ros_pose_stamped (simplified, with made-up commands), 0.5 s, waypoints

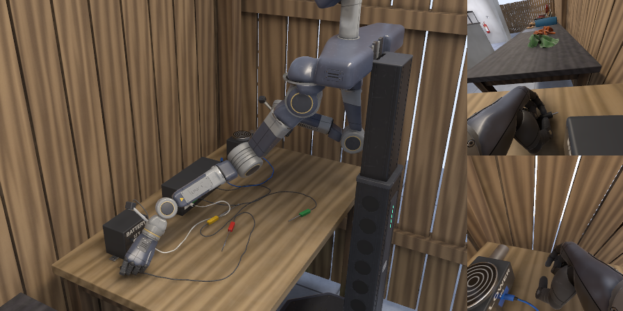R 415 -260 132, 46 -9 -88, -17 -98 1, 11, tips 17 29 106, 17 66 108, 7 43 74, -10 40 66, -21 39 59. L 472 639 3, 44 15 -88, 33 -94 0, 0, tips 18 -35 106, 19 -56 108, 6 -44 66, -9 -41 58, -21 -40 53. Base. Camera -503 1583 1048, 47 -77 -44, -86 -51 -1
right_pose: {position: {x: 0.4152, y: -0.2600, z: 0.1324}, orientation: {x: 0.966, y: -0.083, z: 0.242, w: 0.024}}
right_gripper: {position: 0.0109}
right_thumb: {thumb_x: 0.0170, thumb_y: 0.0285, thumb_z: 0.1062}
right_index: {index_x: 0.0174, index_y: 0.0655, index_z: 0.1078}
right_middle: {middle_x: 0.0065, middle_y: 0.0433, middle_z: 0.0741}
right_ring: {ring_x: -0.0096, ring_y: 0.0399, ring_z: 0.0660}
right_little: {little_x: -0.0209, little_y: 0.0392, little_z: 0.0594}
left_pose: {position: {x: 0.4721, y: 0.6394, z: 0.0031}, orientation: {x: -0.957, y: -0.161, z: -0.239, w: 0.040}}
left_gripper: {position: 0.0001}
left_thumb: {thumb_x: 0.0176, thumb_y: -0.0347, thumb_z: 0.1057}
left_index: {index_x: 0.0188, index_y: -0.0559, index_z: 0.1075}
left_middle: {middle_x: 0.0060, middle_y: -0.0437, middle_z: 0.0656}
left_ring: {ring_x: -0.0094, ring_y: -0.0408, ring_z: 0.0580}
left_little: {little_x: -0.0210, little_y: -0.0398, little_z: 0.0527}
base: {forward: 0.0000, left: 0.0000, turn_left: 0.000}

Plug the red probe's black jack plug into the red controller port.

right_pose: {position: {x: 0.4151, y: -0.2602, z: 0.1326}, orientation: {x: 0.966, y: -0.084, z: 0.242, w: 0.023}}
right_gripper: {position: 0.0112}
right_index: {index_x: 0.0173, index_y: 0.0653, index_z: 0.1078}
right_middle: {middle_x: 0.0066, middle_y: 0.0433, middle_z: 0.0737}
right_ring: {ring_x: -0.0097, ring_y: 0.0399, ring_z: 0.0656}
right_little: {little_x: -0.0214, little_y: 0.0392, little_z: 0.0588}
left_pose: {position: {x: 0.4358, y: 0.6246, z: 0.0956}, orientation: {x: -0.960, y: -0.145, z: -0.239, w: 0.036}}
left_gripper: {position: 0.0000}
left_thumb: {thumb_x: 0.0179, thumb_y: -0.0406, thumb_z: 0.1030}
left_index: {index_x: 0.0197, index_y: -0.0519, index_z: 0.1056}
left_middle: {middle_x: 0.0060, middle_y: -0.0447, middle_z: 0.0626}
left_ring: {ring_x: -0.0101, ring_y: -0.0432, ring_z: 0.0559}
left_little: {little_x: -0.0210, little_y: -0.0406, little_z: 0.0514}
base: {forward: 0.0000, left: 0.0002, turn_left: 0.000}
